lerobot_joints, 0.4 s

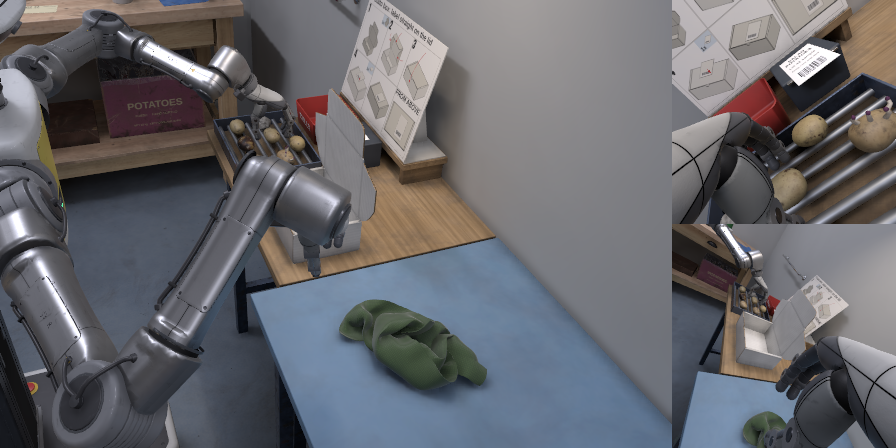R joints 22 80 18 112 117 -88 -22, 503 -429 273, 7 12 -99, 51 85 14, 43, tips 14 21 134, 25 81 136, 6 81 135, -11 81 131. L joints 54 74 -64 114 49 -58 63, 668 346 42, -1 0 -100, -100 0 1, 61, tips 12 -12 134, 25 -89 135, 6 -89 135, -11 -90 131. Torso joints 611. Base. Camera 211 -1155 924, 32 73 -60, 93 -37 4
{"right_j1.pos": 21.7, "right_j2.pos": 80.2, "right_j3.pos": 18.3, "right_j4.pos": 111.5, "right_j5.pos": 116.8, "right_j6.pos": -87.9, "right_j7.pos": -21.6, "right_grip.pos": 42, "right_thumb_x.pos": 13.8, "right_thumb_y.pos": 21.2, "right_thumb_z.pos": 134.0, "right_index_x.pos": 24.6, "right_index_y.pos": 80.7, "right_index_z.pos": 135.7, "right_middle_x.pos": 6.3, "right_middle_y.pos": 80.7, "right_middle_z.pos": 135.4, "right_ring_x.pos": -11.2, "right_ring_y.pos": 81.5, "right_ring_z.pos": 131.4, "left_j1.pos": 54.2, "left_j2.pos": 74.4, "left_j3.pos": -64.1, "left_j4.pos": 113.8, "left_j5.pos": 48.7, "left_j6.pos": -58.5, "left_j7.pos": 63.4, "left_grip.pos": 59, "left_thumb_x.pos": 12.3, "left_thumb_y.pos": -12.4, "left_thumb_z.pos": 133.8, "left_index_x.pos": 24.6, "left_index_y.pos": -89.4, "left_index_z.pos": 135.2, "left_middle_x.pos": 6.4, "left_middle_y.pos": -89.1, "left_middle_z.pos": 135.2, "left_ring_x.pos": -11.2, "left_ring_y.pos": -90.2, "left_ring_z.pos": 131.3, "t1.pos": 610.5, "forward.pos": 0.0, "left.pos": 0.0, "turn_left.pos": 0.0}

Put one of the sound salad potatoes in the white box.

{"right_j1.pos": 21.6, "right_j2.pos": 80.2, "right_j3.pos": 18.3, "right_j4.pos": 111.5, "right_j5.pos": 116.8, "right_j6.pos": -87.9, "right_j7.pos": -21.6, "right_grip.pos": 42, "right_thumb_x.pos": 13.6, "right_thumb_y.pos": 21.0, "right_thumb_z.pos": 134.1, "right_index_x.pos": 24.6, "right_index_y.pos": 80.8, "right_index_z.pos": 135.7, "right_middle_x.pos": 6.3, "right_middle_y.pos": 80.9, "right_middle_z.pos": 135.8, "right_ring_x.pos": -11.2, "right_ring_y.pos": 81.8, "right_ring_z.pos": 131.3, "left_j1.pos": 53.8, "left_j2.pos": 74.2, "left_j3.pos": -64.1, "left_j4.pos": 113.7, "left_j5.pos": 48.2, "left_j6.pos": -58.2, "left_j7.pos": 63.5, "left_grip.pos": 52, "left_thumb_x.pos": 13.3, "left_thumb_y.pos": -16.9, "left_thumb_z.pos": 133.8, "left_index_x.pos": 24.6, "left_index_y.pos": -84.9, "left_index_z.pos": 135.2, "left_middle_x.pos": 6.4, "left_middle_y.pos": -85.1, "left_middle_z.pos": 135.2, "left_ring_x.pos": -11.2, "left_ring_y.pos": -86.1, "left_ring_z.pos": 131.3, "t1.pos": 610.6, "forward.pos": 0.0, "left.pos": -0.1, "turn_left.pos": 0.0}
